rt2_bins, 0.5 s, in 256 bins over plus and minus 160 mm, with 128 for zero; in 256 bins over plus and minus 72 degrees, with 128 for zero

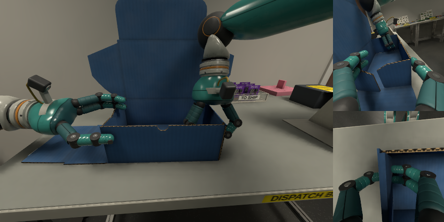R 442 -104 874, -28 -1 -96, -4 100 0, 10, tips 0 -15 126, 12 12 131, -12 13 128. L 443 114 934, 7 -99 -9, -97 -4 -25, 92, tips 0 56 145, 12 -52 147, -12 -54 146. Base. Head 0 25. Camera 197 0 1065, 91 0 -42, 0 -100 0

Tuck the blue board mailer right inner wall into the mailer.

0 128 127 117 128 128 128 255 128 128 129 128 128 130 128 129 128 128 128 128 128 128 128 73 128 128 128 128 128 128 128 128 128 128 128 128 128 128
